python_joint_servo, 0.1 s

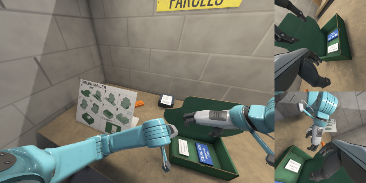R joints 64 31 -39 121 69 -90 -20, 466 -88 223, 30 -4 -95, 13 99 0, 69, tips 15 5 125, 21 89 125, 4 88 125. L joints 43 10 -53 126 7 -106 17, 437 30 114, 19 25 -95, -80 60 0, 58, tips 15 -10 125, 21 -83 125, 4 -84 126. Torso joints 259. Base. Head 26 35. Camera 167 38 552, 74 36 -57, 44 -90 0
right.servo_j([1.121, 0.545, -0.676, 2.118, 1.200, -1.572, -0.348])
right.gripper.move(0.069)
right.move_thumb(0.015, 0.005, 0.125)
right.move_index(0.021, 0.089, 0.125)
right.move_middle(0.004, 0.088, 0.125)
left.servo_j([0.755, 0.177, -0.923, 2.195, 0.120, -1.855, 0.290])
left.gripper.move(0.058)
left.move_thumb(0.015, -0.010, 0.125)
left.move_index(0.021, -0.083, 0.125)
left.move_middle(0.004, -0.084, 0.126)
torso.move(0.259)
base.move(0.000, 0.000, 0.000)
head.move(0.452, 0.605)

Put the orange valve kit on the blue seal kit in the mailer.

right.servo_j([1.119, 0.547, -0.674, 2.119, 1.202, -1.570, -0.349])
right.move_index(0.021, 0.088, 0.125)
right.move_middle(0.004, 0.089, 0.125)
left.servo_j([0.757, 0.175, -0.925, 2.193, 0.119, -1.857, 0.290])
left.move_thumb(0.015, -0.009, 0.125)
base.move(0.000, 0.002, 0.004)
